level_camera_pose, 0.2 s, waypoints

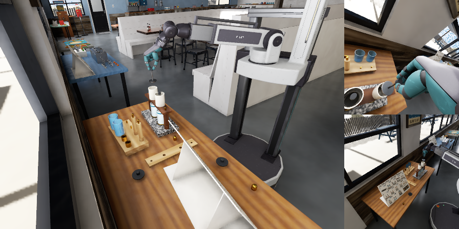R -132 329 1041, -2 100 0, -97 -2 23, 8, tips 15 36 121, 23 60 122, 6 58 123, -8 28 64, -17 31 56. Base. Camera 683, -2 53 85, 100 4 0
R467582510498600500403498523008t500500500i500500500m500500500r500500500l500500500 B500500500

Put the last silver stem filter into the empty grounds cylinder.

R466589511497600500403497523000t499510497i500496499m499494497r500501498l500500501
